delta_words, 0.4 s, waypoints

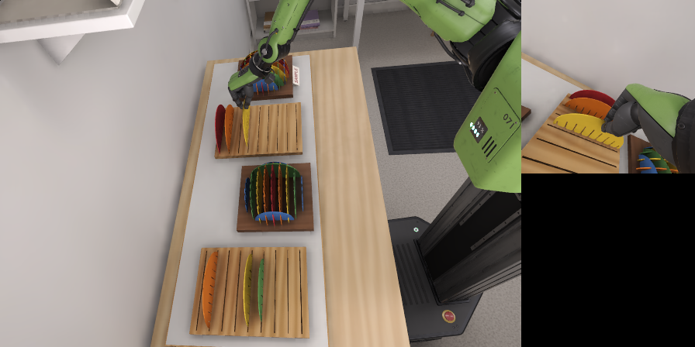R -159 714 706, -6 100 -6, -99 -5 15, 0, tips 15 42 125, 16 54 126, 7 44 68, -10 40 60. Base. Camera 843, -13 84 53, 99 15 0

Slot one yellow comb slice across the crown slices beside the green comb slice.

R right 1 up 45 tipaway 0t501507498i501494498m500500499r499501500 B500500500
